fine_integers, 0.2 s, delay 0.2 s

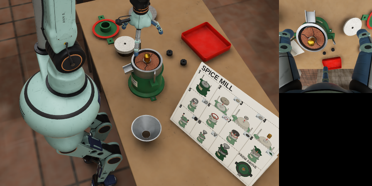R 286 54 250, 0 1 -100, 50 86 1, 142, tips 0 -91 141, 79 45 142, -79 46 142. Base. Camera -63 -894 1275, 20 54 -82, 94 -34 0
28562,5442,24961,-8160,-30292,-205,14210,0,-9129,14100,7887,4549,14175,-7855,4571,14159,0,0,0

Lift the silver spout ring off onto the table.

29683,-60,22846,-8189,-30339,-4,14210,0,-9061,14189,7920,4559,14158,-7859,4581,14151,-15,6,0
